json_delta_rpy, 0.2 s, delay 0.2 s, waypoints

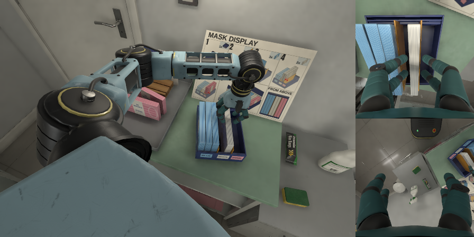R 440 -165 406, 0 0 -100, 0 100 0, 112, tips 19 -66 131, 19 66 131, -19 66 131, -19 -66 131. L 483 234 121, -1 0 -100, 72 -69 -1, 27, tips 19 22 131, 19 -22 131, -19 -22 131, -19 22 131. Base. Head 51 54. Camera 100 57 639, 36 45 -81, 78 -62 0

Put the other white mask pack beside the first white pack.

{"right": {"position": {"x": -0.2, "y": -0.5, "z": 0.0}, "rotation": {"roll": -0.1, "pitch": 0.1, "yaw": 0.0}, "index": {"index_x": 0.0, "index_y": -0.1, "index_z": 0.0}, "middle": {"middle_x": 0.0, "middle_y": -0.1, "middle_z": 0.0}}, "left": {"position": {"x": -0.5, "y": -0.3, "z": 55.3}, "rotation": {"roll": 0.0, "pitch": 0.1, "yaw": -0.1}, "grip": 0.24, "thumb": {"thumb_x": 0.0, "thumb_y": -0.5, "thumb_z": -0.1}, "index": {"index_x": 0.0, "index_y": 0.6, "index_z": -0.1}, "middle": {"middle_x": 0.0, "middle_y": 0.9, "middle_z": -0.1}, "ring": {"ring_x": 0.0, "ring_y": 0.1, "ring_z": -0.1}}, "base": {"forward": -0.2, "left": 0.0, "turn_left": 0.0}, "head": {"pan": -0.2, "tilt": -0.1}}
